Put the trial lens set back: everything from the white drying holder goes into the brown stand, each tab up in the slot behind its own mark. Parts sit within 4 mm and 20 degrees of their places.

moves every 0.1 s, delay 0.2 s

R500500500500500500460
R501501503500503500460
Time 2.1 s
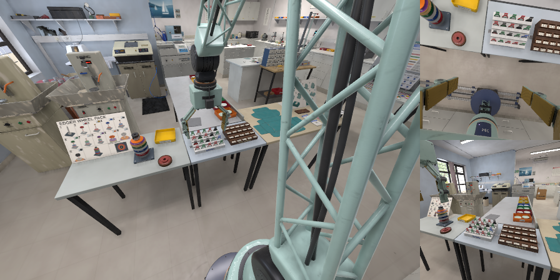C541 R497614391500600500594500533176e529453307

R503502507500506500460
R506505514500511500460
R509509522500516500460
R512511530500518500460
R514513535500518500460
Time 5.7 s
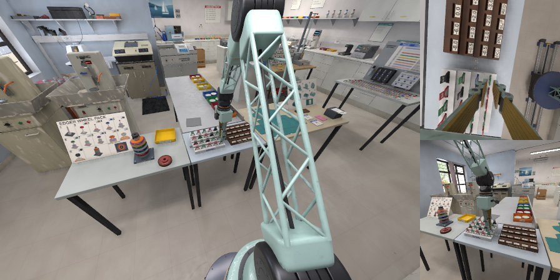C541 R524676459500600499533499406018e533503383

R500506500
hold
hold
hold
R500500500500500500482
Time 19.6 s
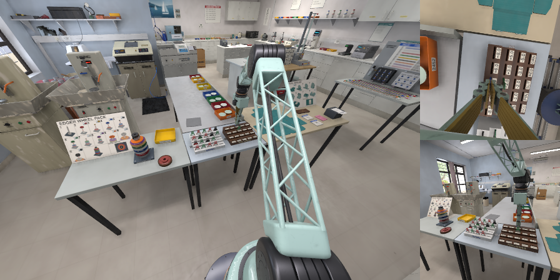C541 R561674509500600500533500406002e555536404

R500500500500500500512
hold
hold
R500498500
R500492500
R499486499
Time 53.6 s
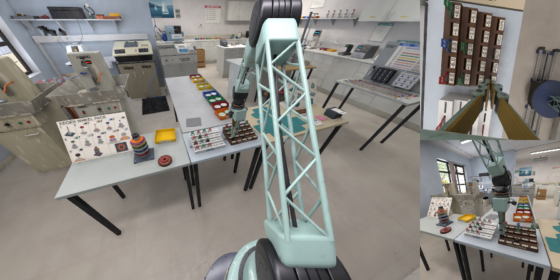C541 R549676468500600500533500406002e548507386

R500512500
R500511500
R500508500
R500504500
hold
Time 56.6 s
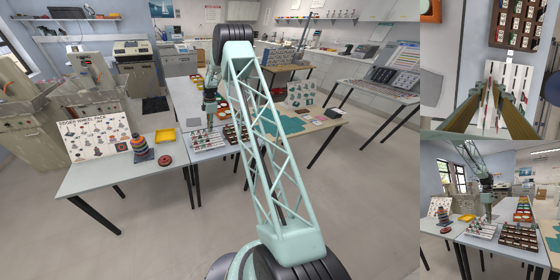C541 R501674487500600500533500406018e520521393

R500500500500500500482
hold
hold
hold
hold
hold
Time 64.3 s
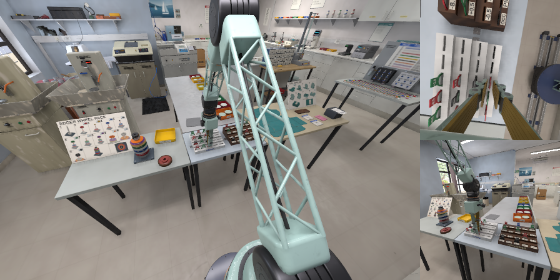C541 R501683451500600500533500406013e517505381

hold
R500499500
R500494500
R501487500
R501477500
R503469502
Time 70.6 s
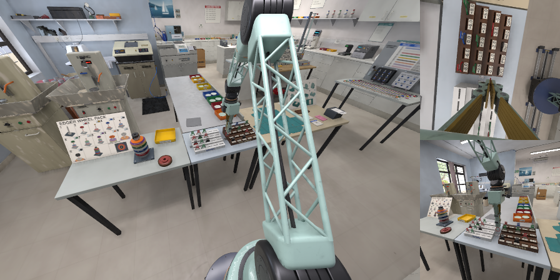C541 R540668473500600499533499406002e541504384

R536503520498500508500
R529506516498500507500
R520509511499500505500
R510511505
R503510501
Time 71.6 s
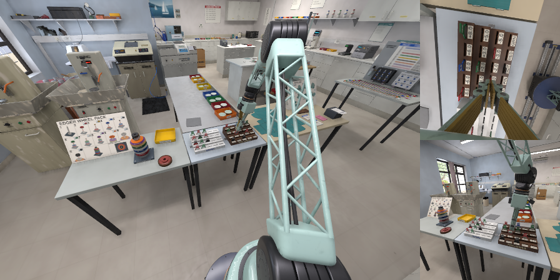C541 R560672484484599494534500406002e563519394

R500504500
R499506500
R499506500
R500506500
R501505500
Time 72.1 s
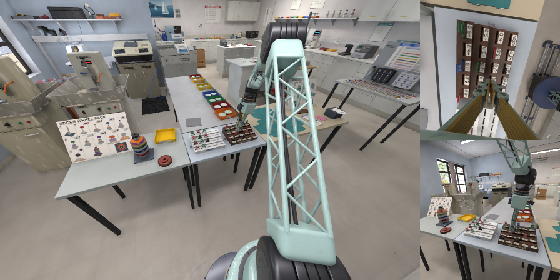C541 R559674484484598494534500406002e563520395

R500505500
R500506500
R500506500
R500506500
R500506500
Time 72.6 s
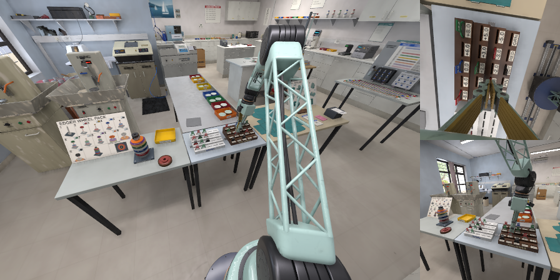C541 R559677484484599494534500406002e563522396

R500505500
R500503500
R500502500
hold
hold
R500500500
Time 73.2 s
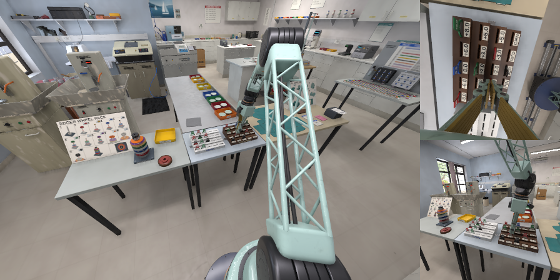C541 R559680484484598494534500406002e563523397

hold
hold
hold
R500500500500500500510
R500501500500500500508
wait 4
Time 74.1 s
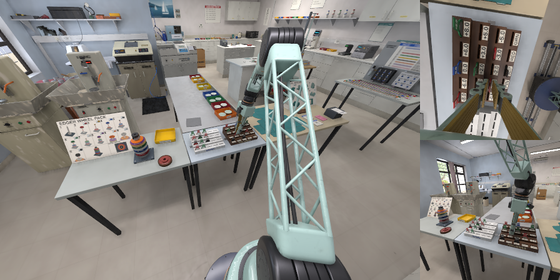C541 R559680484484599494534500406014e563523397

R500498500
R500492500
R499483500
R496473499
R488469496500500499504
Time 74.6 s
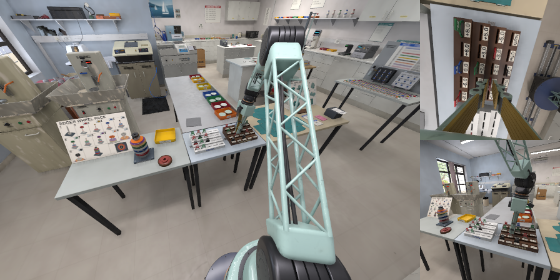C541 R559677484484599494534500406014e563522396

R474474491501500498500
R460485486501500497500
R453494483500500496500
R450498483500500496500
R449500483500500496500
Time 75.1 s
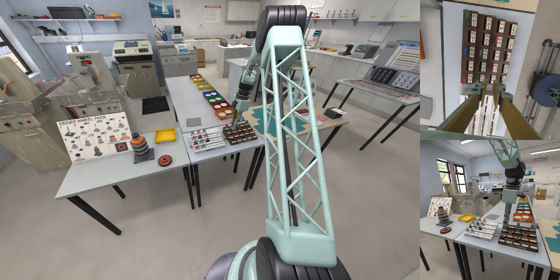C541 R546665479487599497533501406018e555511389

R450500482501500496500
R450499482501500497500
R450500482501500497500
R450501483500500497500
R452504483500500497500
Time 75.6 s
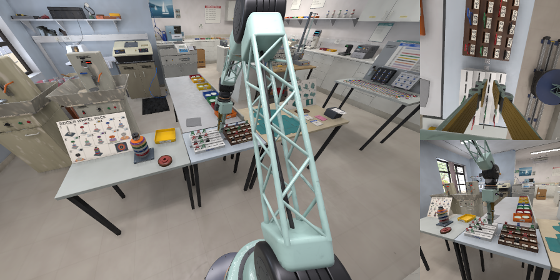C541 R518665469495600499533501406018e535503383

R459512486500500498500
R470521489500500499500
R484527495
R495527499
R500521500500500501500
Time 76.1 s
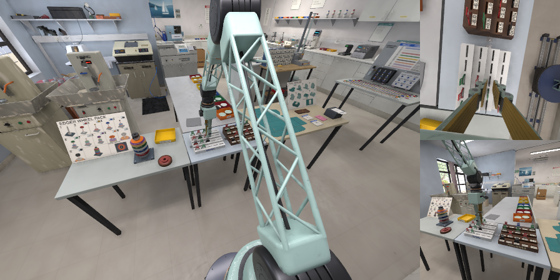C541 R497672462501600500533500406018e518503380

R500513500
R500505500
hold
hold
hold
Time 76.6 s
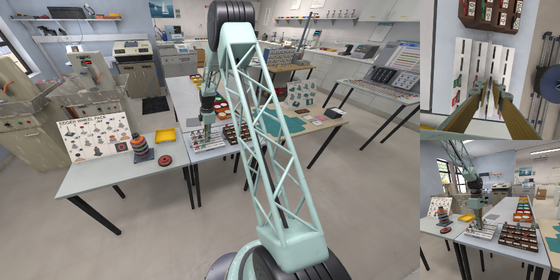C541 R497680462500600500533500406018e516509384

R500500500500500500482
hold
hold
hold
hold
hold
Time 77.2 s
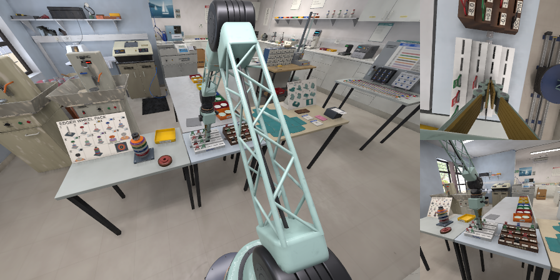C541 R497680462500600500533500406002e516509384

R500498500
R500492500
R500483500
R501472500
R506465501
R517465502
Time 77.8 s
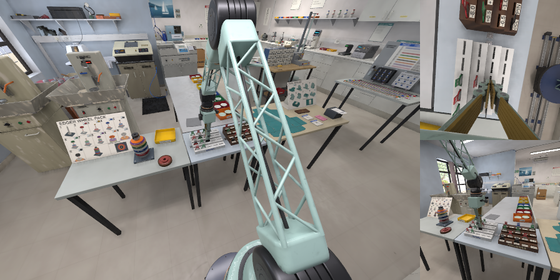C541 R497676462500600500533500406002e516506382

R528472505
R541485507
R550496508
R554502509
R554502509
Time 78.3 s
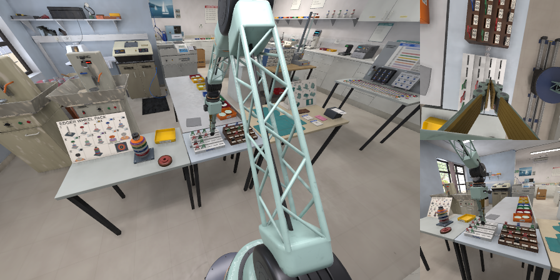C541 R508661464500600500533500406002e525498377

R554502508
R553502508
R553502508
R551505508
R545513508
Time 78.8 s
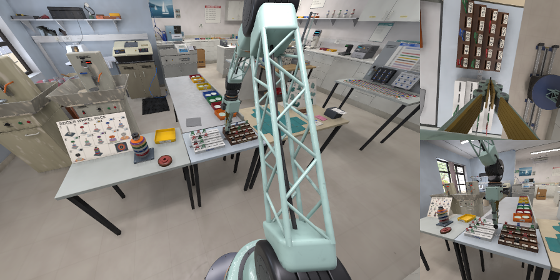C541 R538661468499600500533500406002e542499380

R536522506
R523529503
R511527502
R503521501
R500512500
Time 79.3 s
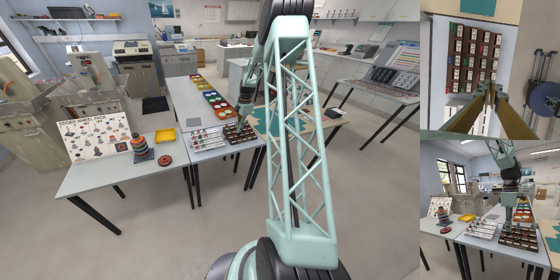C541 R559670472498600499533500406002e555506386

R499504499
hold
hold
hold
R500505500
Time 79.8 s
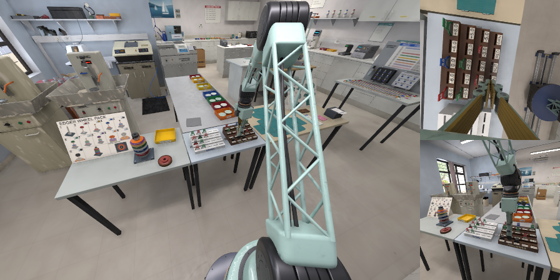C541 R560676472500600500533500406002e555509388

R500509500
R500513501
R500512500
R500510500
R500507500
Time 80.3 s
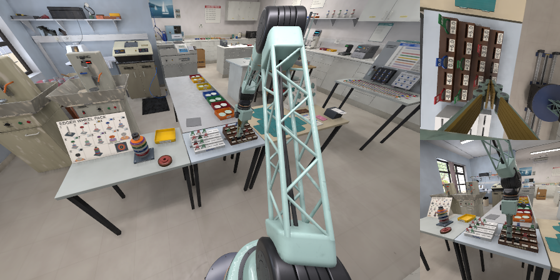C541 R560680472500600500533500406002e555511389

R500504500
hold
hold
R500500500500500500512
hold
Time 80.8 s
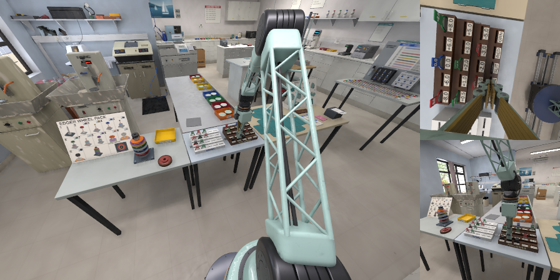C541 R560683472500600500533500406002e555513391

R500499500
R500498500
R500492500
R497485500
R486478500
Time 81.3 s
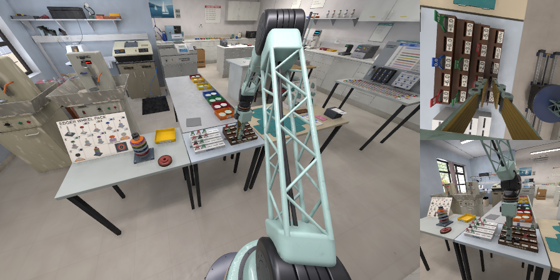C541 R560682472500600500533500406018e555513390

R473476501
R460481500
R451487501
R446492501
R446495501
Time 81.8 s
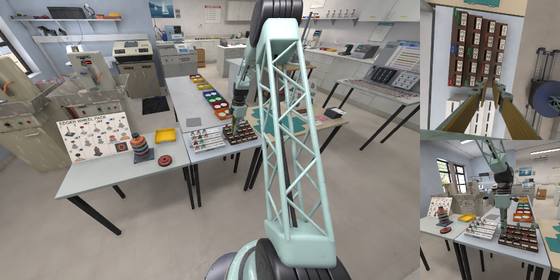C541 R547672472500600500533500405018e549506386

R446496500
R446495500
R447495501
R447496501
R449501500
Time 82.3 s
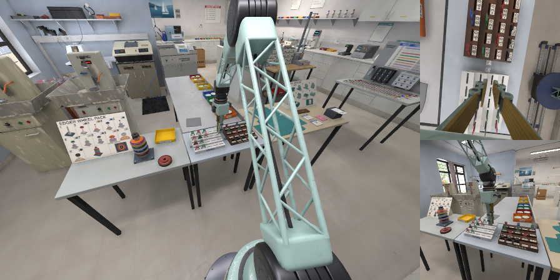C541 R517668472501600500533500405018e531506385

R453506500
R468515501
R483520501
R493519501
R498513500
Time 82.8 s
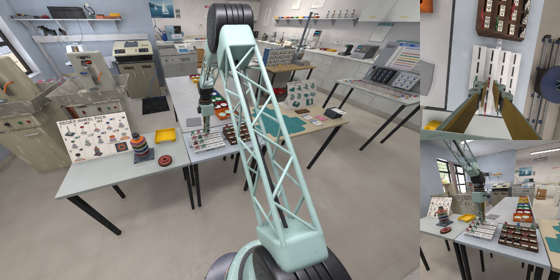C541 R495671472502600500533499406018e516510385

R501507500
hold
hold
hold
R500500500500500500482
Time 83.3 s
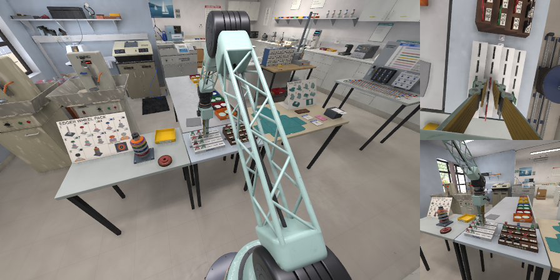C541 R493677473500600500533500406018e514514387

hold
hold
hold
hold
hold
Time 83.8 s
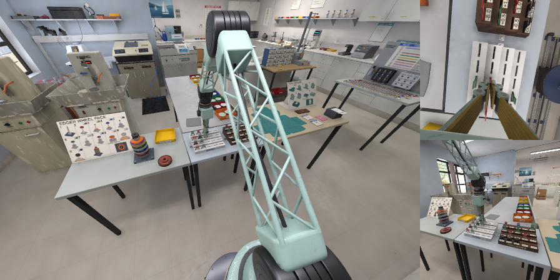C541 R493677473500600500533500406002e515514387

R500497500
R500490500
R500480500
R501469500
R508463504
R518464510
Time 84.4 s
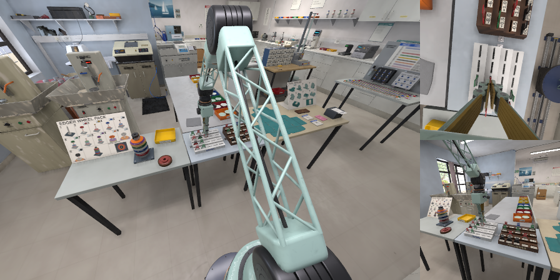C541 R493671473500600500533500406002e515511385

R529473517
R540485522
R546494526
R548498528
R548498527
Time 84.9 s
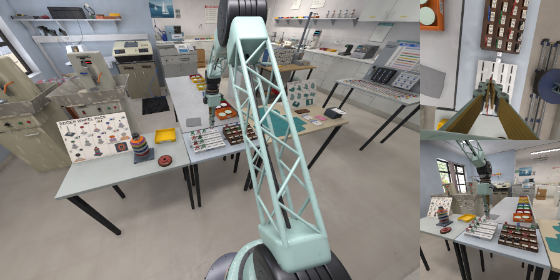C541 R507656481500600500533500406002e523506383

R547498527
R547498527
R547498527
R544503525
R538513522
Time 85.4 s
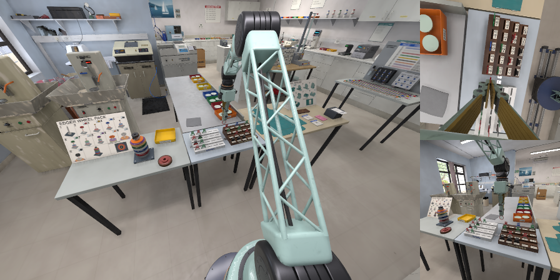C541 R533654496499600499533499406002e538514391

R529522516
R517528510
R507526504
R502519501
R500510499
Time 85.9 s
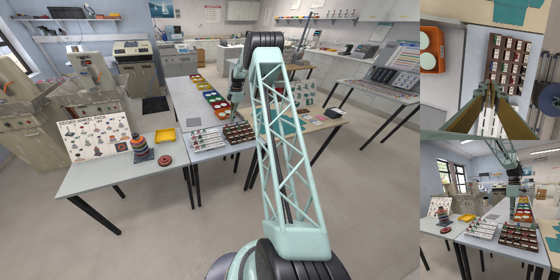C541 R549663504499600499533499406002e548526399

hold
R499500500
hold
hold
R500504500
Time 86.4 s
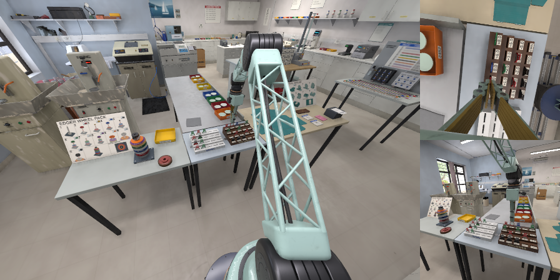C541 R549667505500600500533500406002e548528400

R500508500
R500512500
R500513500
R500511500
R500508500
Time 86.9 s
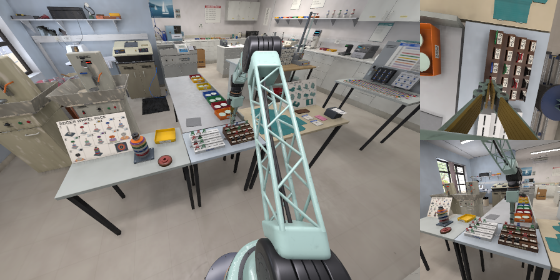C541 R549671505500600500533500406002e548530401

R500504500
hold
hold
R500500500500500500512
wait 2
R500498500
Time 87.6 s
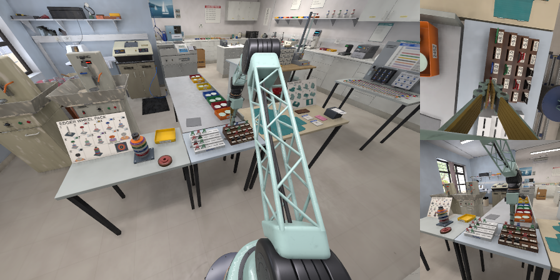C541 R549674505500600500533500406002e548531402

R500492500
R498486499
R489481496
R478480492
R465484488
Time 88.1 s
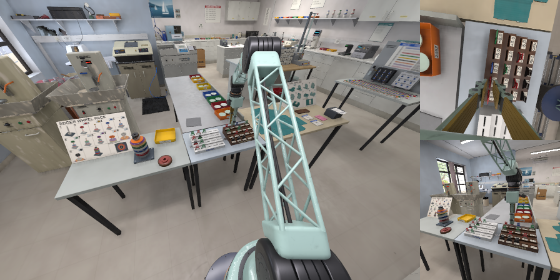C541 R549671504500600500533500406018e548529401

R457492485
R451498483
R451499483
R452500484
R452501483
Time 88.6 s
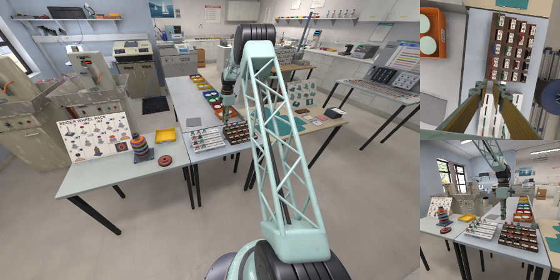C541 R529664498500600500533500406018e537520395

R451502483
R452503483
R455504484
R459508485
R471514490
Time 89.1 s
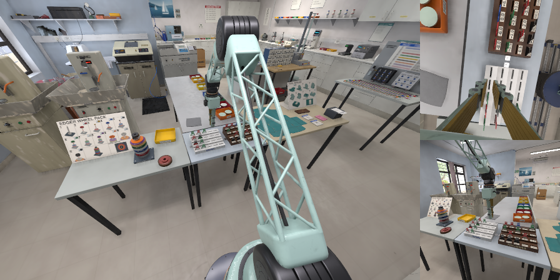C541 R503665488501600500533500405018e521516391

R484518495
R494517498
R499513499
R501506500
hold
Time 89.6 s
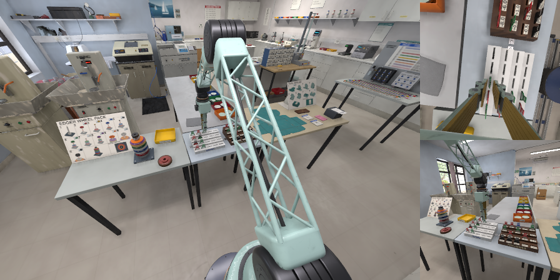C541 R489672483501600500533499406018e513519390

hold
R500500500500500500482
hold
hold
hold
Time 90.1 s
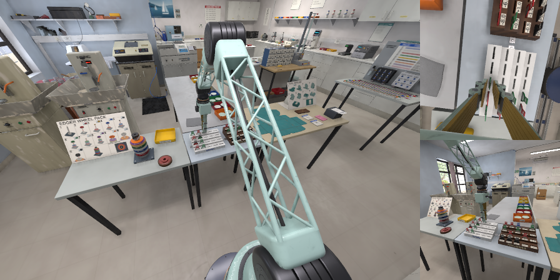C541 R489674483500600500533500406018e513520391

hold
hold
R500498500
R500493500
R500485500
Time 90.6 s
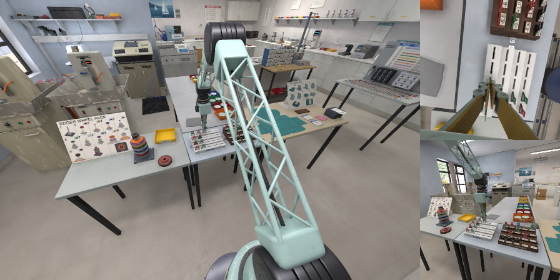C541 R489674483500600500533500406002e513520391

R501474500
R503465500
R513462501
R524466504
R537480507
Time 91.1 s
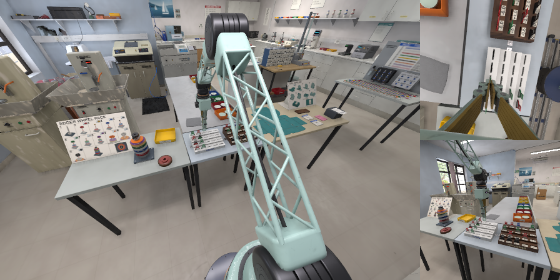C541 R490663483500600500533500406002e514514387

R547493508
R553502509
R554503509500500500500
R554504509
R554504508
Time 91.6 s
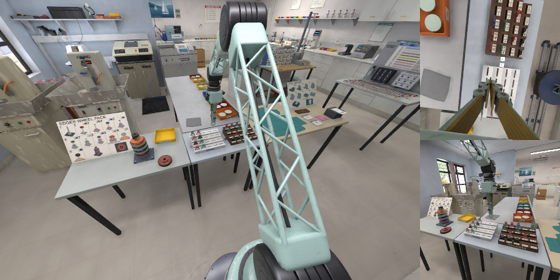C541 R511654487500600499533500406002e527509387

R553504508
R552505508
R548513508
R541522507
R526528505
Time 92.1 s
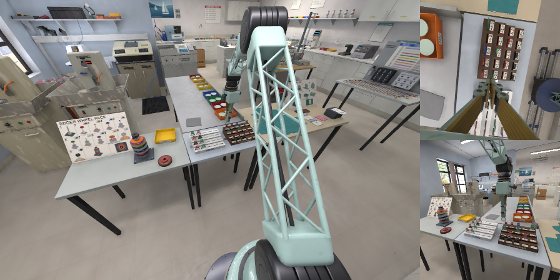C541 R540656492499600499533500406002e544512390

R513529502
R504522500
R501515500
hold
R499501500
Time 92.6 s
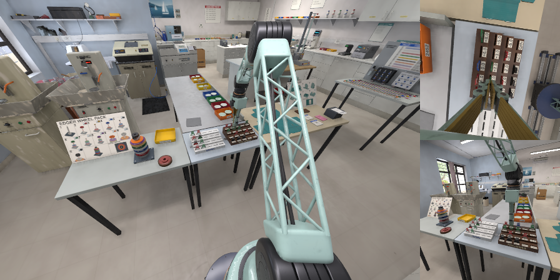C541 R553669494499600499533499406002e551520395

hold
hold
R500504500
R500508500
R500512500
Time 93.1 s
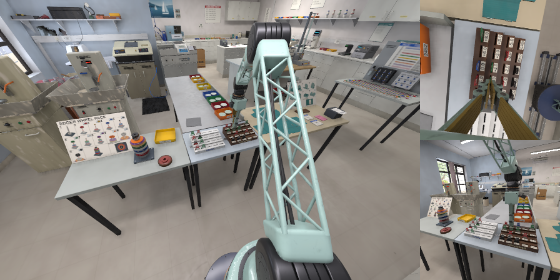C541 R553671494500600500533500406002e550520396

R500512500
R500511500
R500509500
hold
hold
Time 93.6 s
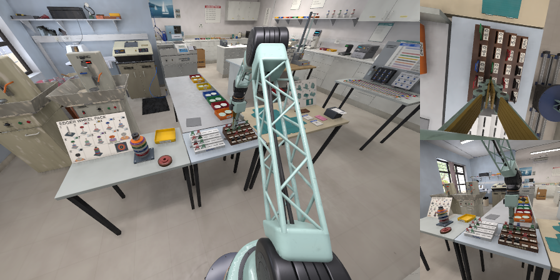C541 R553676494500600500533500406002e551523398

R500503500500500500512
R500502500
hold
R500497500
R500491500
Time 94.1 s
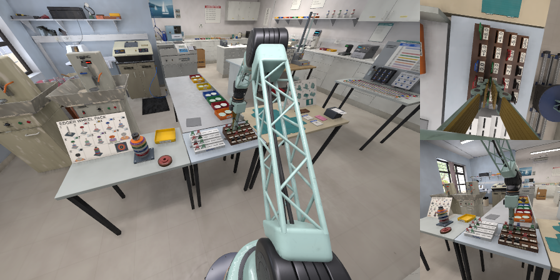C541 R553677494500600500533500406017e551524398

R499485499
R491479493
R481477486
R469483477
R460492471
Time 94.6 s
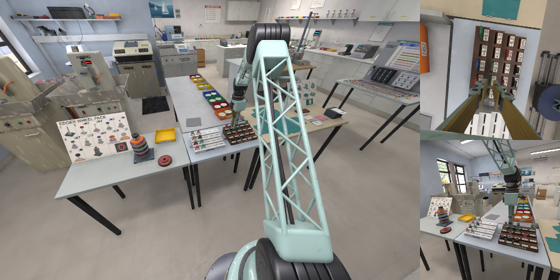C541 R551671492500600500533500406018e550520395

R456500469
R455503468
R456505468
R457505468
R457505468
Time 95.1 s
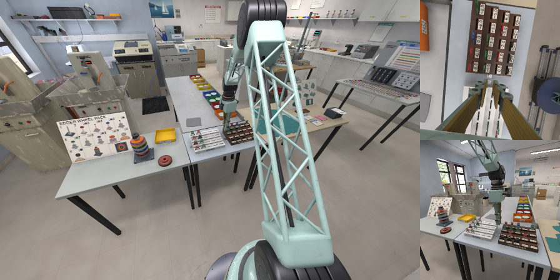C541 R530667477500600501533501406018e537507386

R456506468
R456507468
R457508468
R459512470
R462515473
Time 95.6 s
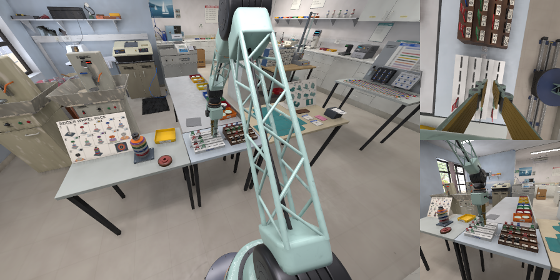C541 R509670461501600501533501406018e522501379

R472518480
R483520488
R494519495
R498515499
R500507500
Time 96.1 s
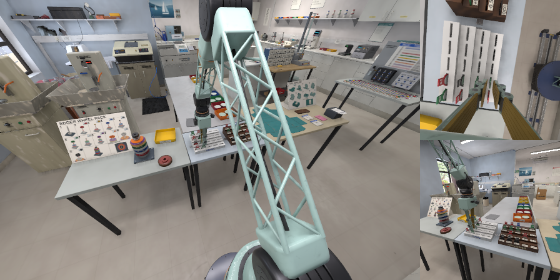C541 R489679447501600501533500406018e510502377

hold
hold
R500500500500500500482
hold
hold
